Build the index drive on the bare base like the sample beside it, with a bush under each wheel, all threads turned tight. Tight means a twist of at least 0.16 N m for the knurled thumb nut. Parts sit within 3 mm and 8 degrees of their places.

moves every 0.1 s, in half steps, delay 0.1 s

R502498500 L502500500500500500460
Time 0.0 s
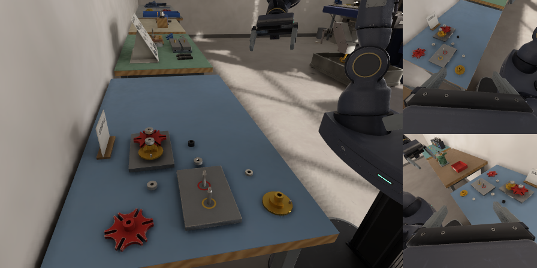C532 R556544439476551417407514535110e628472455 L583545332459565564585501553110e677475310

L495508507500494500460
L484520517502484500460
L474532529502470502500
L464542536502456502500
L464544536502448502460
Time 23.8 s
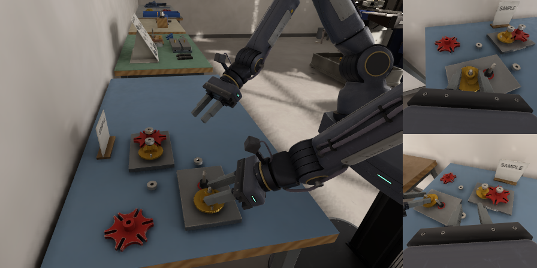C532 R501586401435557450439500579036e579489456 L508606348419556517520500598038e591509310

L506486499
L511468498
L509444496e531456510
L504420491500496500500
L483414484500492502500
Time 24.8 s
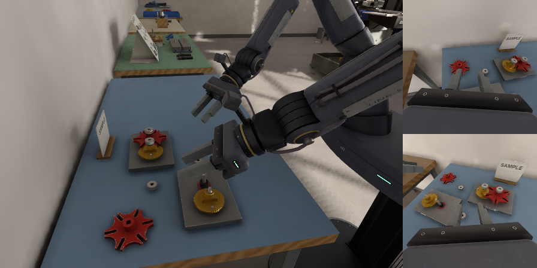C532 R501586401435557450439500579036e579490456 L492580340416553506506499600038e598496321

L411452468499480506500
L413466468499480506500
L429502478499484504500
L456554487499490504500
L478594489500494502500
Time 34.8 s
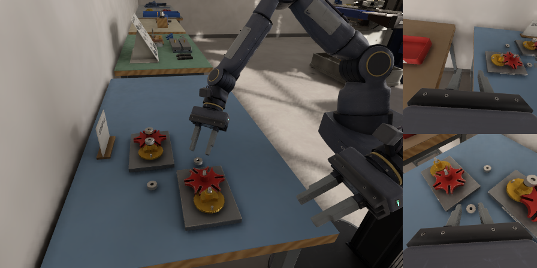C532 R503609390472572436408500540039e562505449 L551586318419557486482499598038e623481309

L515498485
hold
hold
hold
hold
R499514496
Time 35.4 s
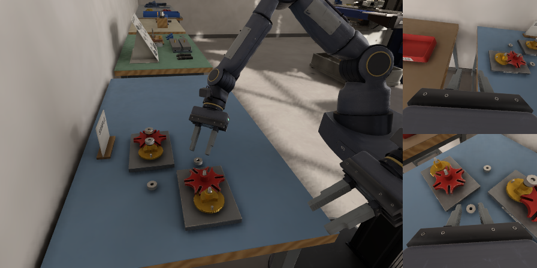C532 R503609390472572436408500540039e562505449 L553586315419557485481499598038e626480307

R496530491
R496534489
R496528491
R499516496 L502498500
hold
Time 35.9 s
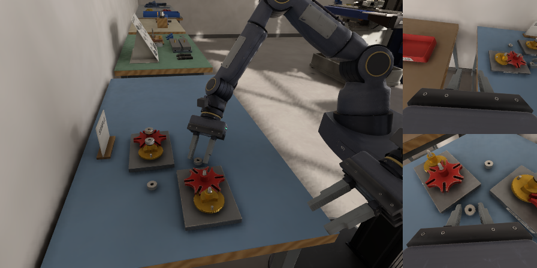C532 R501616388472572436408500540039e558510449 L553586315419557485481499598038e626480307

hold
hold
hold
R502498500500500500461
hold
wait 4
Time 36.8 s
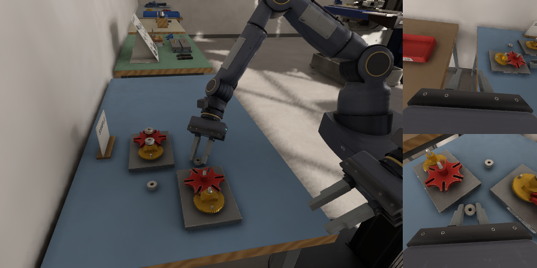C532 R501616388472572436408500540026e558511449 L553586315419557485481499598038e626480307

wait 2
R502488498
R503470496
R503450484500502500500
R508436461500508500500
R511434437500512500500
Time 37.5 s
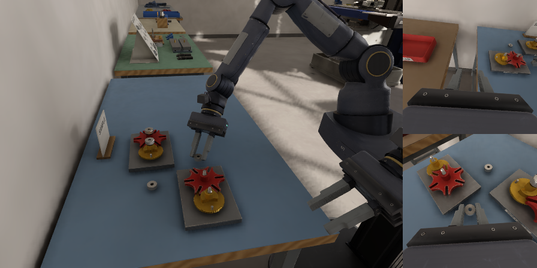C532 R501611387472571436408500540025e560506447 L553586315419557485481499598038e626480307

R514444419500514500500 L502498498500500498500
R515456415500514500500
R515468424500514502500 L502498500
R512482441500512502500
R508496459500508500500
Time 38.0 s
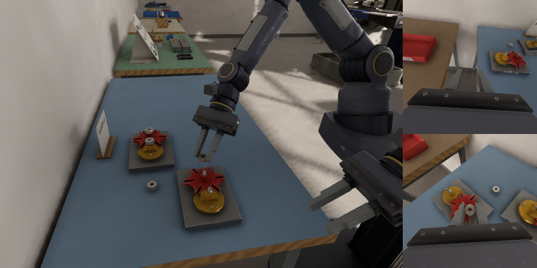C532 R504597367464571440414500551025e566497436 L553586315420558485481499598038e627480307

R504504478
hold
hold
hold
hold
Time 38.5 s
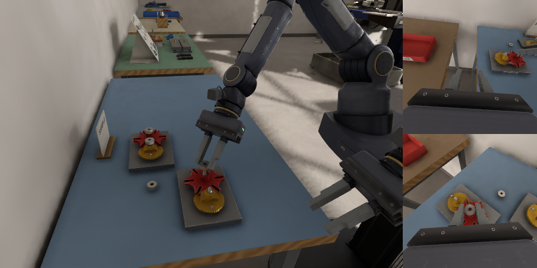C532 R505597361462572441416500554025e565498433 L553586315420558485481499598038e627480307

hold
hold
hold
R502500502
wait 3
R502500500
R502504498
R500506498
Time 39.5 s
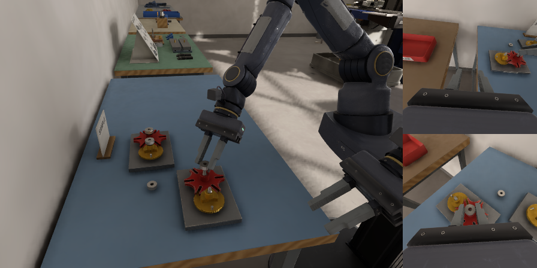C532 R505598361462572441416500554025e565498434 L553586315420558485481499598038e627480307

R500506500
R502506500
R502508500
R502508500
R502508500
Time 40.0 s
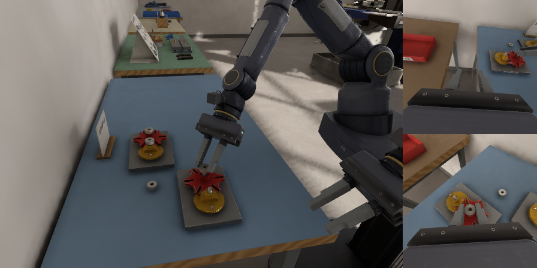C532 R505600361462572441416500554025e563500435 L553586315420558485481499598038e627480307

R502506500500506500500
R502506500500516500500
R502506502500526500500
R502506502500534500500
R502504502500536498500
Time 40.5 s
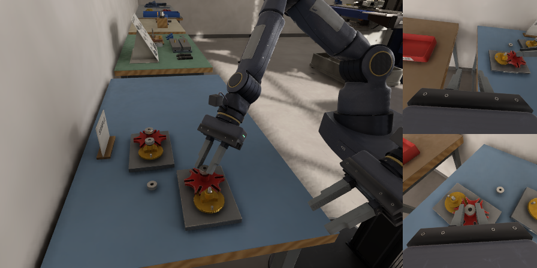C532 R505601361455571446423499563025e559507445 L553586315420558485481499598038e627480307

R500504502500538498500
R500504502500540500500
R500504502500540500500
R502504502500540500500
R502504502500538500500
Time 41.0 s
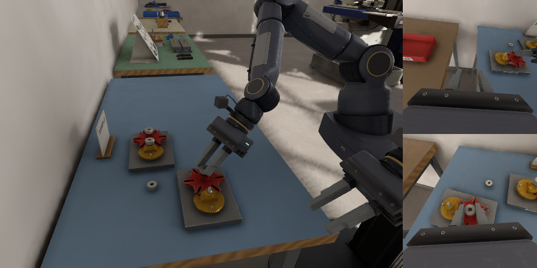C532 R505601362438571467453499588025e555515443 L553586315420558485481499598038e627480307

R501504504500540498500
R501504504498540498500
R501504504500540500500
R501504504500538500500
R502504502500528500500
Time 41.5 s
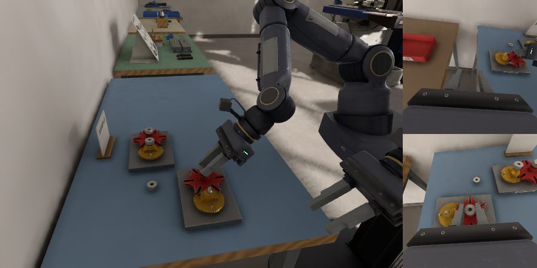C532 R504601362430571489484499599025e553516433 L553586315420558485481499598038e627480307

R502504502500514500500
hold
hold
R502498500500500500500
hold
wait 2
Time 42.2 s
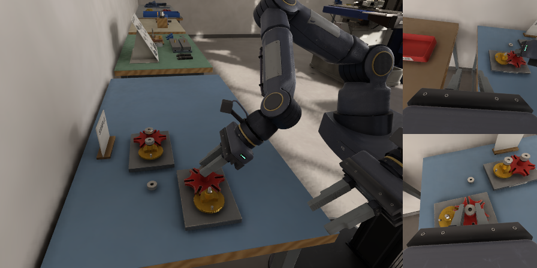C532 R504601362429571498497499600025e553517429 L553586315420558485481499598038e627480307

R502498500500500500517
hold
hold
hold
hold
R502500500499496494500
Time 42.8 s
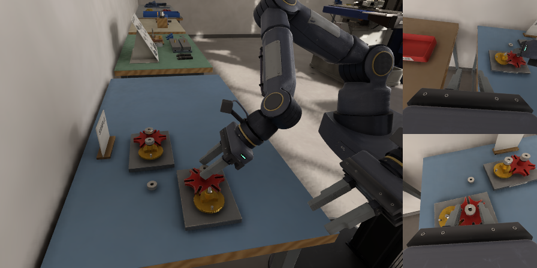C532 R505601362430571498497499600042e553517429 L553586315420558485481499598038e627480307

R502504500499490485500
R502504502503474476500
R504500501506458469500
R504496499508448471500
R505498497507446475500
